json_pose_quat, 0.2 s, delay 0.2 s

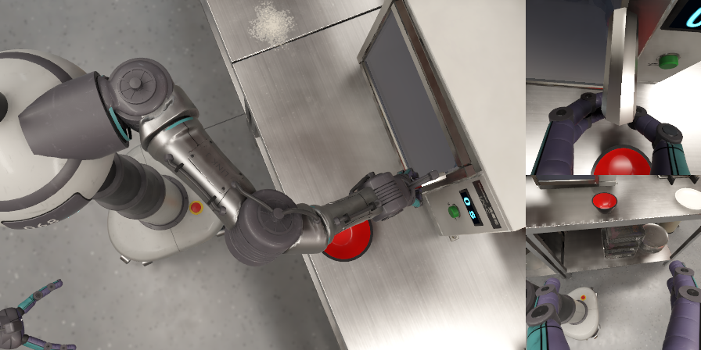R 254 -61 1201, 15 76 -63, 99 -10 11, 83, tips 0 -50 96, 8 49 97, -8 49 97. L 269 561 1067, 2 58 -81, 100 -3 0, 6, tips 0 10 95, 8 -6 95, -8 -9 96. Camera 272 257 2013, -13 6 -99, 37 93 0
{"right": {"position": [0.254, -0.061, 1.201], "rotation": [0.250, -0.653, -0.623, -0.350], "gripper": 0.083, "thumb": [0.000, -0.050, 0.096], "index": [0.008, 0.049, 0.097], "middle": [-0.008, 0.049, 0.097]}, "left": {"position": [0.269, 0.561, 1.067], "rotation": [0.214, -0.683, -0.663, -0.221], "gripper": 0.006, "thumb": [0.000, 0.010, 0.095], "index": [0.008, -0.006, 0.095], "middle": [-0.008, -0.009, 0.096]}}

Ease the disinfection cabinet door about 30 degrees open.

{"right": {"position": [0.254, -0.061, 1.202]}, "left": {"position": [0.261, 0.527, 1.068], "rotation": [0.201, -0.717, -0.626, -0.231], "gripper": 0.000, "thumb": [0.000, -0.007, 0.086], "index": [0.008, 0.002, 0.091], "middle": [-0.008, 0.003, 0.091]}}
